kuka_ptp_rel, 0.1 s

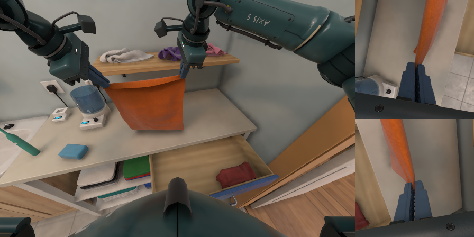R joints 108 21 -82 88 -91 87 -38, 528 -19 1234, 39 18 -91, 87 24 42, 4. L joints 107 64 -77 116 -86 85 -24, 459 229 1235, 47 -21 -85, -87 -24 -43, 3. Torso joints 470. Base. Head 0 43. Camera 112 0 1404, 73 0 -68, 0 -100 0

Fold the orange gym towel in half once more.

R: PTP_REL {A1 1.28, A2 0.77, A3 1.03, A4 1.68, A5 0.98, A6 1.15, A7 1.05}
L: PTP_REL {A1 1.53, A2 -0.07, A3 1.21, A4 0.88, A5 1.20, A6 1.56, A7 0.96}
L: GRIP(3.7)
